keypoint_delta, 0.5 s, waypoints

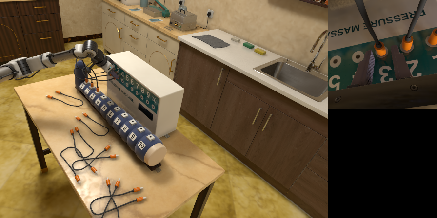R -191 667 1166, 45 80 41, -66 -1 75, 29. Base. Camera 1687, 8 59 80, 99 -13 0

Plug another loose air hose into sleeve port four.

R519375516403548418402547417 B500500500
